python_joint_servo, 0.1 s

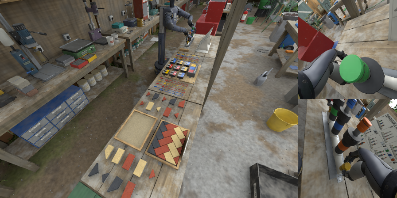R joints 76 65 -105 119 63 -33 12, 440 -190 78, -1 0 -100, 63 78 0, 23, tips 15 27 125, 24 65 126, 7 65 126, -10 41 66, -21 39 59. L joints 56 43 -81 126 29 -111 117, 439 191 96, 0 0 -100, -73 -68 0, 56, tips 15 -11 124, 24 -82 125, 6 -82 125, -10 -40 66, -21 -39 59. Torso joints 729. Base. Camera 874 -2417 959, -35 60 -72, 89 45 -5
right.servo_j([1.331, 1.140, -1.826, 2.084, 1.107, -0.580, 0.208])
right.gripper.move(0.023)
right.move_thumb(0.015, 0.027, 0.125)
right.move_index(0.024, 0.065, 0.126)
right.move_middle(0.007, 0.065, 0.126)
right.move_ring(-0.010, 0.041, 0.066)
right.move_little(-0.021, 0.039, 0.059)
left.servo_j([0.978, 0.745, -1.420, 2.199, 0.500, -1.945, 2.042])
left.gripper.move(0.056)
left.move_thumb(0.015, -0.011, 0.124)
left.move_index(0.024, -0.082, 0.125)
left.move_middle(0.006, -0.082, 0.125)
left.move_ring(-0.010, -0.040, 0.066)
left.move_little(-0.021, -0.039, 0.059)
torso.move(0.729)
base.move(0.000, 0.000, 0.000)

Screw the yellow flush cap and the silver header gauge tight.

right.servo_j([1.331, 1.142, -1.826, 2.085, 1.107, -0.580, 0.207])
right.gripper.move(0.006)
right.move_thumb(0.016, 0.043, 0.119)
right.move_index(0.023, 0.055, 0.123)
right.move_middle(0.006, 0.056, 0.121)
right.move_ring(-0.010, 0.041, 0.064)
right.move_little(-0.021, 0.039, 0.057)
left.servo_j([0.978, 0.745, -1.420, 2.199, 0.499, -1.945, 2.042])
left.gripper.move(0.054)
left.move_thumb(0.015, -0.014, 0.124)
left.move_index(0.024, -0.080, 0.125)
left.move_middle(0.006, -0.080, 0.125)
